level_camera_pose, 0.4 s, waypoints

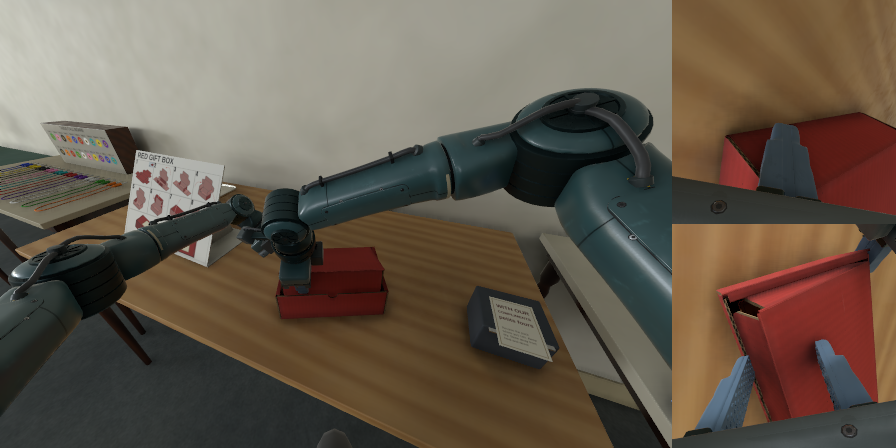R -69 346 352, -1 91 41, -3 -41 91, 54. L -108 425 500, 64 76 3, 76 -64 4, 0. Base. Camera 1245, 0 53 85, 100 0 0
R483586338499591541497459591054 L473606375564576503576436504000 B500500500

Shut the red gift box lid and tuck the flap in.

R483591335500600506497494600072
